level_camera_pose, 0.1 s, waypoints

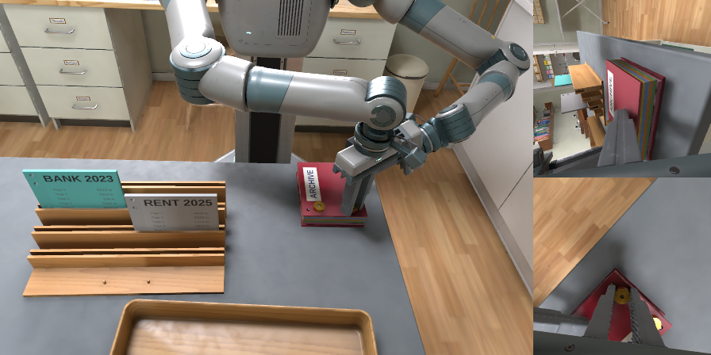R 211 625 549, 0 100 0, -80 0 -60, 23. L 223 625 633, -87 40 -30, 37 91 16, 0. Base. Camera 1479, 3 71 71, 100 -5 0
R553656387500600500420500440023 L556656408413540470537591516000 B500500500

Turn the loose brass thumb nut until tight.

R553656387500600500400500498015 L556657408414542471538591518000 B500499500
